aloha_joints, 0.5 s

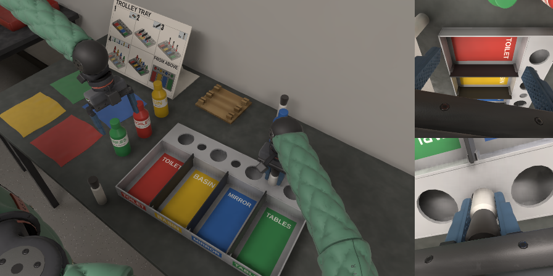R joints 82 64 -89 111 84 -86 41, 713 -375 71, 0 0 -100, -10 100 0, 29. L joints 121 43 -114 137 103 -61 -10, 506 63 222, 2 -21 -98, 99 -13 5, 110. Torso joints 615. Base. Camera 121 -577 922, 52 41 -75, 62 -79 0
[2.115, 0.746, -1.990, 2.398, 1.803, -1.057, -0.170, 1.00, 1.428, 1.114, -1.549, 1.929, 1.471, -1.493, 0.722, 0.27, 0.615, 0.000, 0.000, 0.000]

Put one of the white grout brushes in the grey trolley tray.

[2.118, 0.748, -1.988, 2.401, 1.804, -1.058, -0.169, 1.00, 1.430, 1.118, -1.545, 1.935, 1.470, -1.495, 0.725, 0.00, 0.614, 0.000, 0.000, 0.000]
